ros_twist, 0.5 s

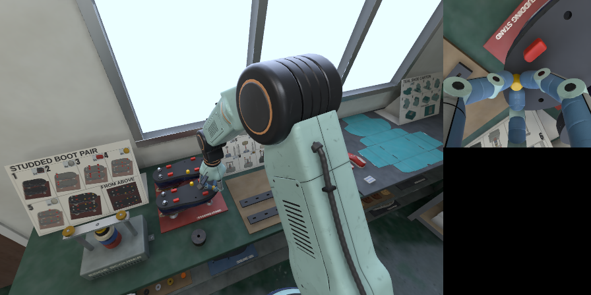R 469 58 146, 1 0 -100, 96 26 1, 9, tips 0 -13 145, 10 6 145, -11 6 145. Base. Camera 45 181 767, 69 -26 -68, -35 -94 0

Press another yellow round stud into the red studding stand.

twist: {linear: {x: 0.000, y: -0.001, z: 0.027}, angular: {x: 0.00, y: 0.00, z: 0.00}}
gripper: {position: 0.000}
thumb: {thumb_x: 0.000, thumb_y: -0.018, thumb_z: 0.012}
index: {index_x: 0.023, index_y: 0.012, index_z: 0.019}
middle: {middle_x: -0.023, middle_y: 0.013, middle_z: 0.021}
cmd_vel: {linear: {x: 0.000, y: 0.000}, angular: {z: 0.000}}
